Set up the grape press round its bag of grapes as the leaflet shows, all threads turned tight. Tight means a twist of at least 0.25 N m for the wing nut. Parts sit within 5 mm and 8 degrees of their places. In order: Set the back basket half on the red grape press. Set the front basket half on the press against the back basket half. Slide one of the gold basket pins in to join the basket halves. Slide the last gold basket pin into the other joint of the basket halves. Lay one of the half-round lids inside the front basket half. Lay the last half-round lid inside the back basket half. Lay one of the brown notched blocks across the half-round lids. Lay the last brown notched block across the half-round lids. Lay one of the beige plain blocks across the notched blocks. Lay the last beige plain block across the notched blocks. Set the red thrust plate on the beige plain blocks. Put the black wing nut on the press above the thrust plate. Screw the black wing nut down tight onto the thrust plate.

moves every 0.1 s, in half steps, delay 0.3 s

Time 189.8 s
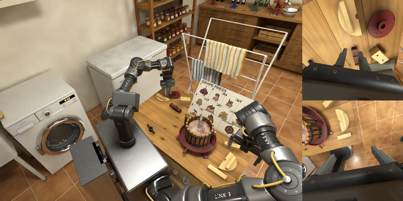C542 R591682353500600500571500429110e579611292 L517733524503599490594500533034e464649498

L468544538497470497500
L484536520499484498500
L494522507
L498512501
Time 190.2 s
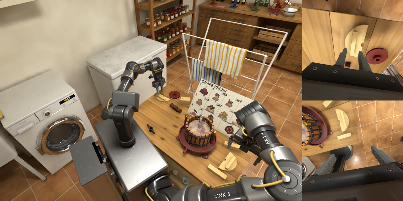C542 R591682353500600500571500429110e579611292 L503743539511598487573501568034e456659502

hold
hold
hold
L498502499500498500500
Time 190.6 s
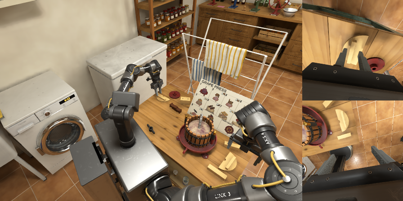C542 R591682353500600500571500429110e579611292 L500749542513598487568501573034e455663503

L499508498
L499510498501498498500
L499510498
L498510499
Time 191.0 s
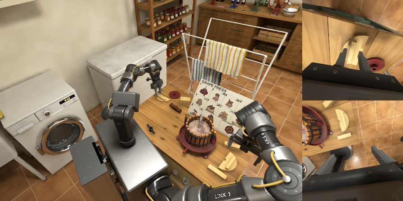C542 R591682353500600500571500429110e579611292 L500749542513598487568500574034e454663503

L501510498
L502510499
L502510501
L500510500
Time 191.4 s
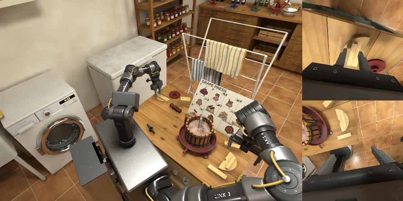C542 R591682353500600500571500429110e579611292 L500751542514598487567500574034e453665503

L498510499
L498510499
L500510500
L500508500
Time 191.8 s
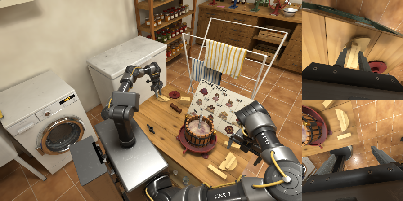C542 R591682353500600500571500429110e579611292 L500754542514598487567500574034e453666503

hold
L500500500
hold
hold
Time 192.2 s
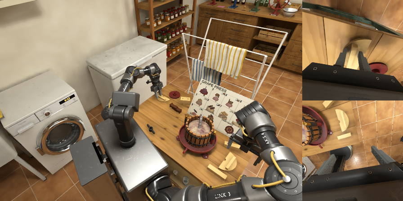C542 R591682353500600500571500429110e579611292 L500755542514598487567500574034e453667503

L500500500500500500466
hold
hold
hold
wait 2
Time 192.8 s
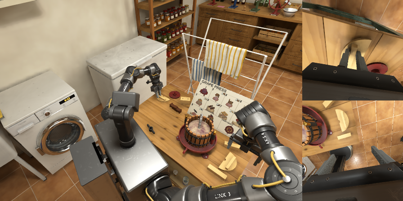C542 R591682353500600500571500429110e579611292 L500755542514598487567500574016e453667503

L500490500
L501474498
L498454485
L493436462
L487430433
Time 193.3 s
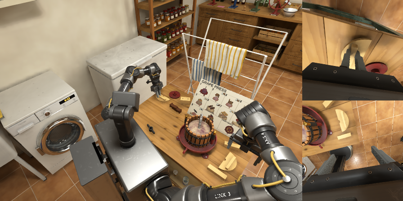C542 R591682353500600500571500429110e579611292 L500754542514598487567500574015e453667503

L482434407
L481442390e415466497
L481450384e431470494
L478456379e440478492
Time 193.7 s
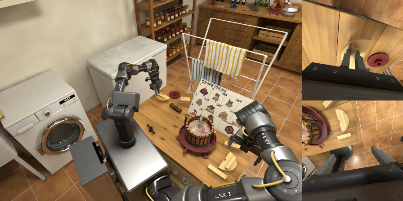C542 R591682353500600500571500429110e579611292 L498742532514598488567499574015e443660504

L478458379e450480491
L481460377e465478492
L483460376498502501500e479478494
L491460378e497476495
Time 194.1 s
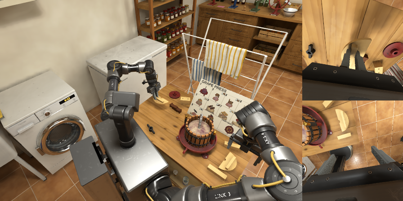C542 R591682353500600500571500429110e579611292 L494732508514598489567499574015e427655503

L501456377e516470496
L513456379e537458496
L523456382e559446491
L537456384e579438486
